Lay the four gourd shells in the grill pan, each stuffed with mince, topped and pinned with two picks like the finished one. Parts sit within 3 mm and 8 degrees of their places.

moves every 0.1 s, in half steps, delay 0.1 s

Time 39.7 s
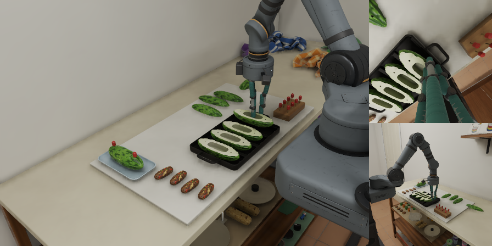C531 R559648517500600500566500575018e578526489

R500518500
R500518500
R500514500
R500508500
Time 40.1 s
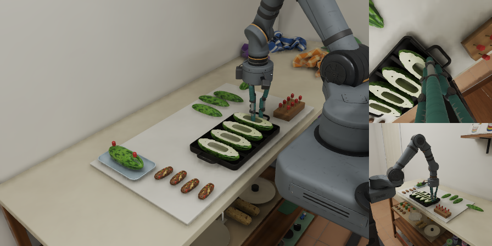C531 R558652517500600500566500575018e577528491

hold
hold
hold
R500500500500500500511
hold
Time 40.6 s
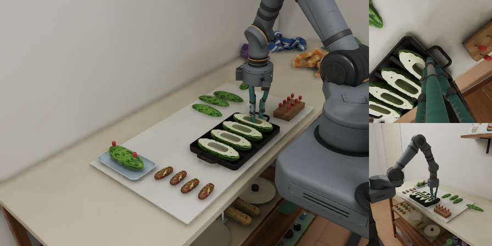C531 R558652517500600500566500575018e577529491

hold
hold
R500498500
R500484500
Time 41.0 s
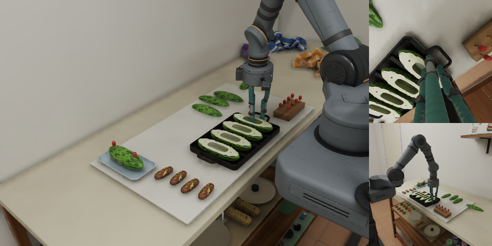C531 R558652517500600500566500575029e577529491

R497470496
R485468474500504500500
R470472449500508500500
R455482425500510500500
